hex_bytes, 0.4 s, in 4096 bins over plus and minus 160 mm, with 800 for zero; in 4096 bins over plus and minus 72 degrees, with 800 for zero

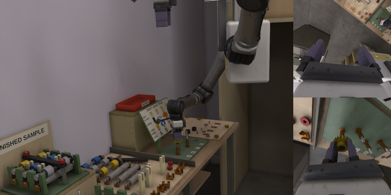R 122 649 1726, 0 100 0, -9 0 100, 29. L 59 27 1225, 0 100 0, 17 0 98, 94. Base. Camera 756, -2 23 97, 100 7 0

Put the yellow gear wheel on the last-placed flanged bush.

80880094D800800800FFF800800800800800800000800800800
